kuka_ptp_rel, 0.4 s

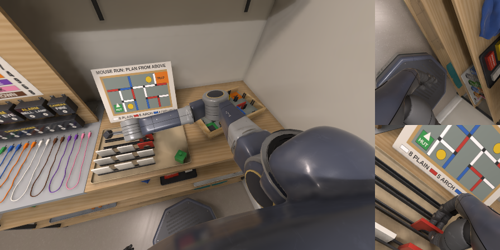R joints 8 73 -94 87 36 -88 95, 510 21 919, 0 0 -100, 98 -22 0, 5, tips 16 36 124, 24 57 125, 6 56 126, -9 40 66, -21 39 60. L joints 1 -24 61 66 54 -98 -1, 98 251 686, 6 -99 -14, -40 -15 90, 96, tips 15 12 123, 21 -106 124, 4 -106 125, -13 -107 122, -28 -104 102. Torso joints 612. Base. Head -25 52. Camera 100 -31 1466, 55 -26 -79, -42 -91 0

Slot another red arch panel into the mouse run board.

R: PTP_REL {A1 0.01, A2 -0.30, A3 -0.21, A4 -0.21, A5 -0.28, A6 0.29, A7 0.06}
R: GRIP(0.8)
R: SET_thumb({thumb_x 0.0, thumb_y 0.0, thumb_z -0.7})
R: SET_index({index_x -0.8, index_y 0.1, index_z -0.7})
R: SET_middle({middle_x 0.1, middle_y 0.3, middle_z -0.6})
R: SET_ring({ring_x -1.0, ring_y 0.0, ring_z -1.1})
